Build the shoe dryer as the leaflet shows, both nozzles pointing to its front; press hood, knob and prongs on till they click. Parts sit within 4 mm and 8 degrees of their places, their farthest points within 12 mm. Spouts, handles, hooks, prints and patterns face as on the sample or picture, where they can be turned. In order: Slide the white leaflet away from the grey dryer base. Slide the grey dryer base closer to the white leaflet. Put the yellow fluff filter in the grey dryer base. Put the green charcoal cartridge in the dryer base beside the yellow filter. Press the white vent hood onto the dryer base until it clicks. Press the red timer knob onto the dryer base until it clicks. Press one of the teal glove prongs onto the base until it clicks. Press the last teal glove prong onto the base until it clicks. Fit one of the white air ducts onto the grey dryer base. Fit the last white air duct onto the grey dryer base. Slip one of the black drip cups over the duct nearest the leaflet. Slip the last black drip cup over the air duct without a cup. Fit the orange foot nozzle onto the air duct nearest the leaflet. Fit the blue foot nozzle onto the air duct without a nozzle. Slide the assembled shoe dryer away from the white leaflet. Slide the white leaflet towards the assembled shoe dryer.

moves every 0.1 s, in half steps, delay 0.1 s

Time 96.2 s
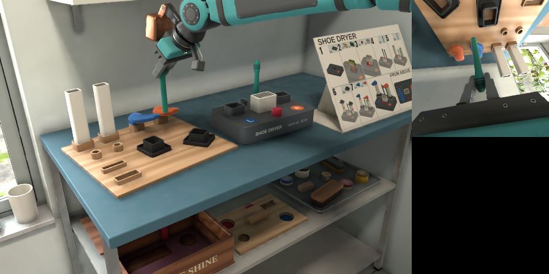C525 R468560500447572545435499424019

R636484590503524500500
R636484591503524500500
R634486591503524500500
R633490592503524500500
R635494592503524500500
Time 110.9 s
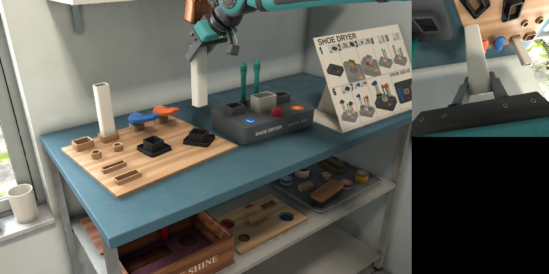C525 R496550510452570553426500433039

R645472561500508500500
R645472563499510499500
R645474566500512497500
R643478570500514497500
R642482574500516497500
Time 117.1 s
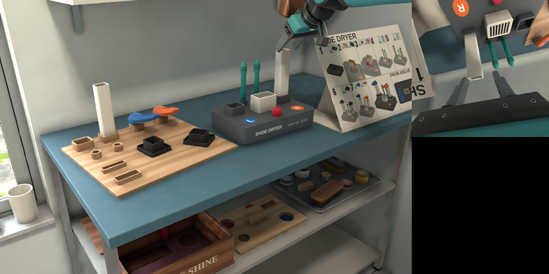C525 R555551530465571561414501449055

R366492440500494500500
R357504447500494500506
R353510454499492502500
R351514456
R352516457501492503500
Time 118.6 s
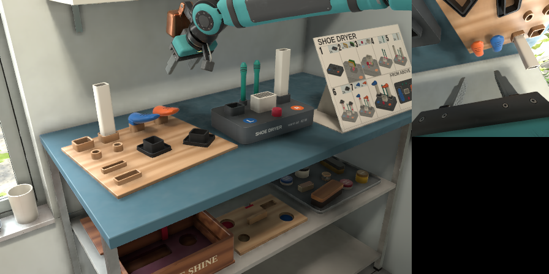C525 R476560507458569558420501441061

R353524460502494504500
R353524462502494504500
R354522464500494503500
R358520471500494500500
R365518478498494499500
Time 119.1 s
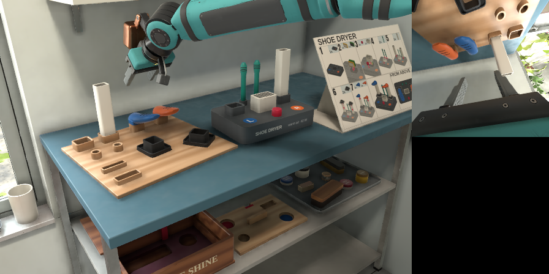C525 R445565499455568557422500438061

R384512492
R408506503496496499500
R439502512496498499500
R462500515496498499500
hold
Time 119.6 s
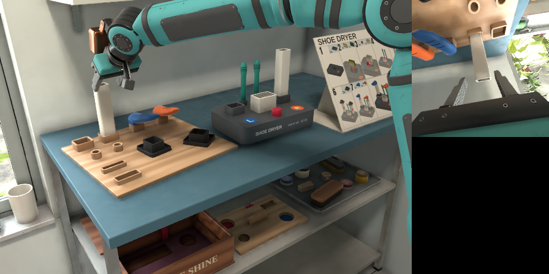C525 R428568499454570555423500436061

R492498506
hold
R502496501500500500500
hold
hold
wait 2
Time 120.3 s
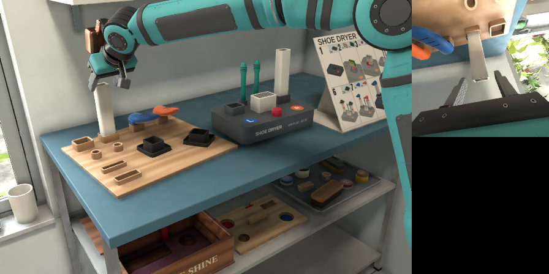C525 R426568500454570554423500436061

hold
R504496501
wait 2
R495510512
R486524522
R476538532
R473542535
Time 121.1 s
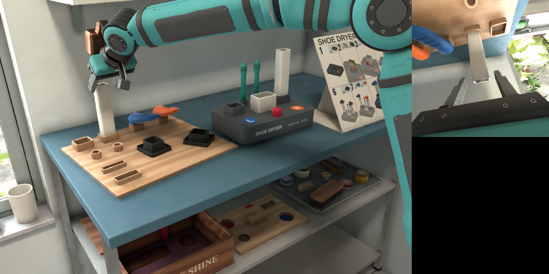C525 R425571503455571554423500436061

R480534527500502500500
R487522518
R494510510
R498502506
hold
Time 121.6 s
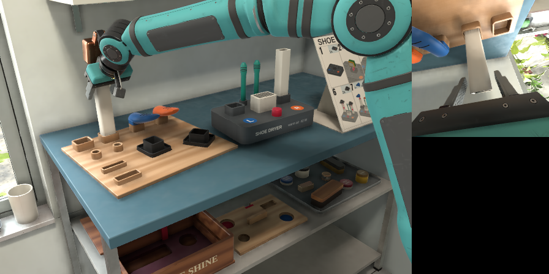C525 R421576506455571555423500436061

hold
R503498500500500500460
R503498500500500500460
R502498501500500500460
R502498501500500500460
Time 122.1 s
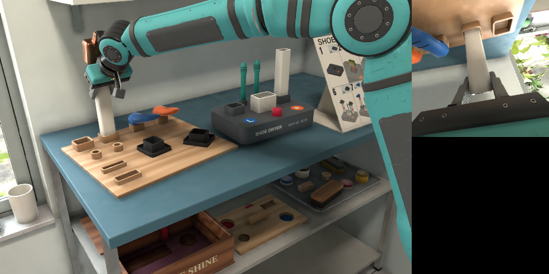C525 R421576507455571555423500436039

hold
hold
R503482500
R503464500
R508446496505498507500
R515436491511498512500
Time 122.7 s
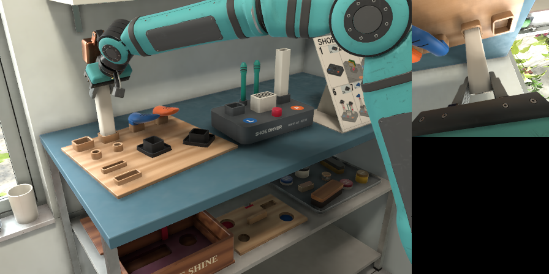C525 R421574507455571555423500436039

R528442485523498519500
R543446476531498526500
R561446470535498529500
R576438465537498531500
R595428470532498530500
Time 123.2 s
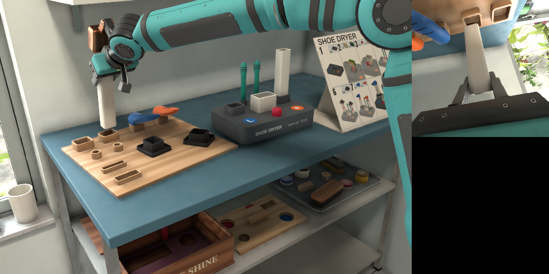C525 R426565504447557563423500436039

R612420479528498523500
R630424497517500514500
R643434514506504505500
R653448528495506496500
R656462535489510491500
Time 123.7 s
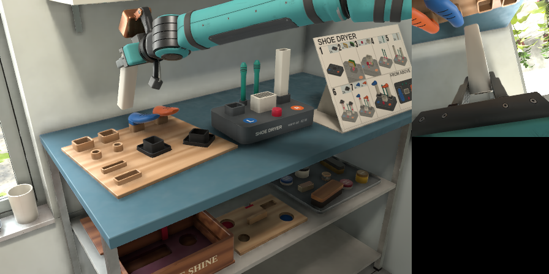C525 R449550502441538571423500436039

R659472541485510487500
R659480542481512485500
R661484545480512484500
R660490545477512485500
R661494545475512484500
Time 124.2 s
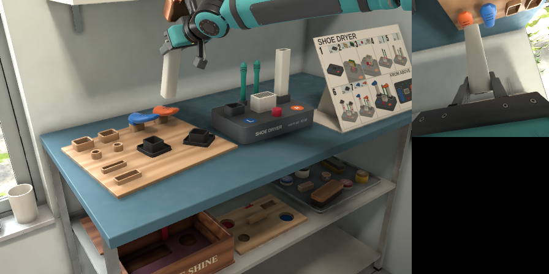C525 R476546509448549570420500440039

R659500546473512483500
R654508544475512483500
R646518541475512483500
R620532533480512487500
R589542524486508489500
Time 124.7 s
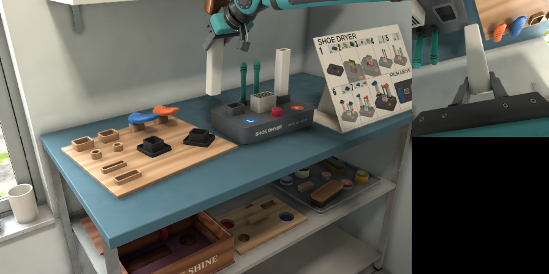C525 R508548519460566563415499447039

R554542515493506493500
R528536508
R512524503
hold
hold
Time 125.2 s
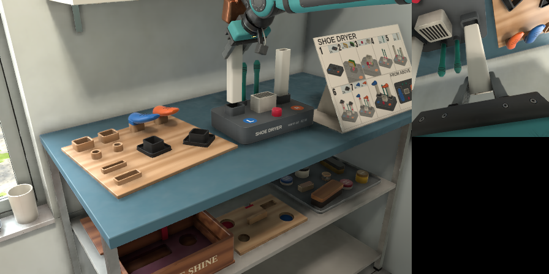C525 R517555521465571561414500450039

hold
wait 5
R499498497
hold
hold
hold
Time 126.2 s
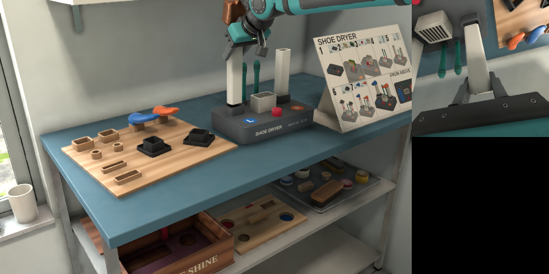C525 R517555521465571561413500450039

R502500497
R502504497
R502508497
R502512497
R501514498
R501516498
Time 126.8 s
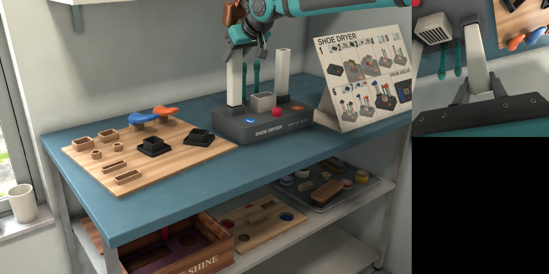C525 R517557521465570562413500450039

R501520498
R501526498
R501530498
R500530500
R500526500498500499500
